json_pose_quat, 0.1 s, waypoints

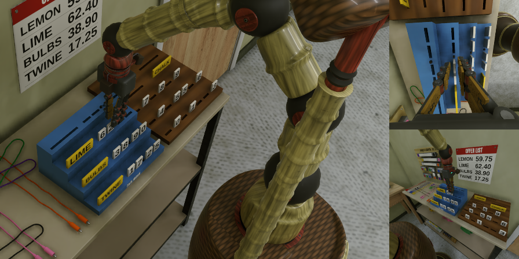R 526 125 148, 0 0 -100, -98 -21 0, 18. Camera -228 766 1302, 39 -52 -76, -66 -73 17
{"arm": {"position": [0.526, 0.125, 0.148], "rotation": [0.000, -0.779, 0.627, 0.001], "gripper": 0.018}}

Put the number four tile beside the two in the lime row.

{"arm": {"position": [0.535, 0.066, 0.144], "rotation": [-0.001, -0.782, 0.623, -0.001], "gripper": 0.017}}
